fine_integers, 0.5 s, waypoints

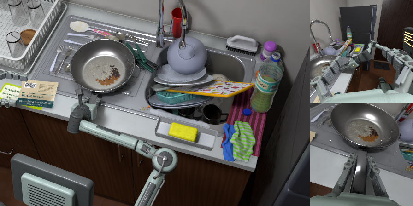R 640 72 33, 81 9 -58, 14 -99 4, 20. L 445 227 288, 20 -98 -8, -95 -21 22, 116. Camera -296 -455 1549, 54 16 -83, 29 -96 1
64030,7177,3279,-27579,-2145,-14284,1961,44521,22712,28830,15030,-9726,11532,11598

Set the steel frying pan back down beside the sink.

63975,7194,2989,-27713,-2255,-14203,4883,44548,22733,28818,15029,-9722,11529,11600
